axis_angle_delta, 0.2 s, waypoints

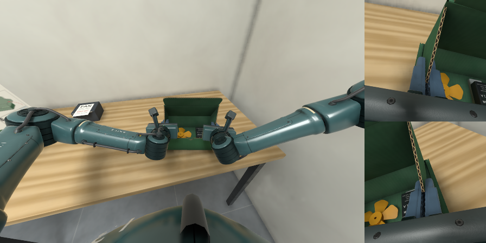R 521 -107 116, 93 -3 -37, -5 -100 -4, 3. L 521 107 119, 93 7 -36, 7 -100 1, 3. Base. Head 4 40. Camera 112 5 473, 76 5 -64, 7 -100 0

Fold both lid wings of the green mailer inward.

right position: 0.1 0.0 -0.8; rotation: -0.72 0.70 -0.02 2.9; gripper: 0.0
left position: 0.1 0.1 -1.2; rotation: 0.11 0.98 -0.17 3.2; gripper: 0.0
